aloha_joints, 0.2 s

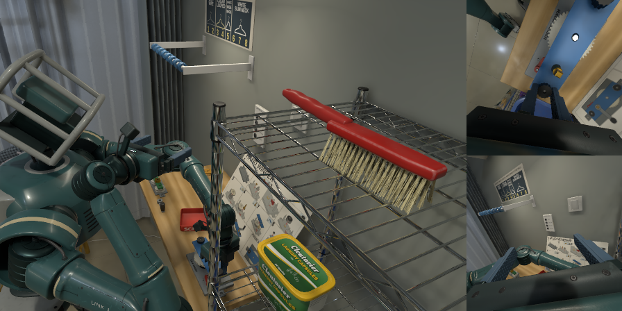R joints 76 31 -9 142 -106 88 41, 325 -84 500, 63 77 -7, 77 -63 0, 110. L joints 91 -5 -100 68 -84 81 -167, 464 -98 75, 0 0 -100, 86 50 0, 25. Torso joints 400. Base. Camera 332 -787 850, 19 86 -47, 98 -19 5
[1.596, -0.093, -1.752, 1.183, -1.473, 1.406, -2.918, 0.23, 1.320, 0.544, -0.156, 2.474, -1.850, 1.530, 0.720, 1.00, 0.400, 0.000, 0.000, 0.000]

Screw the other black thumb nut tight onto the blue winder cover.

[1.596, -0.087, -1.752, 1.188, -1.474, 1.408, -2.919, 0.00, 1.321, 0.543, -0.159, 2.474, -1.852, 1.530, 0.721, 1.00, 0.400, 0.000, 0.000, 0.000]
